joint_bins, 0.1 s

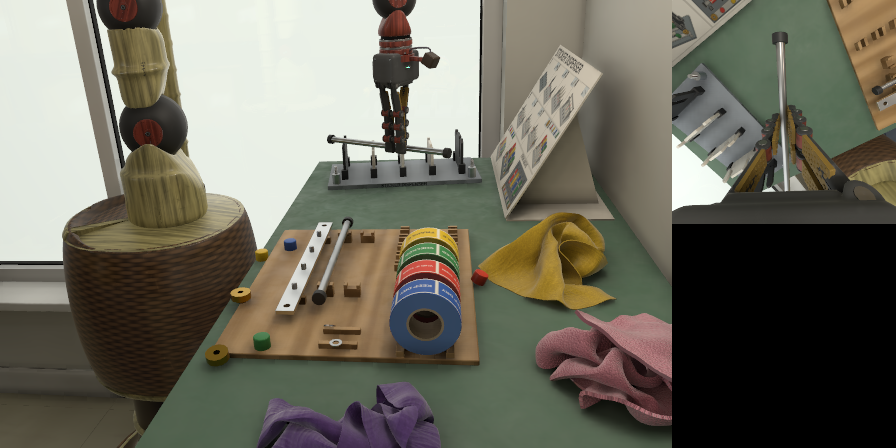R joints -19 -1 25 103 -1 54 -136, 488 152 124, 0 -1 -100, -42 -91 1, 11. Torso joints 88. Camera 690 -1101 450, -25 90 -36, 97 24 -7

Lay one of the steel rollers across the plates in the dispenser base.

119 132 127 123 127 130 124 0 128
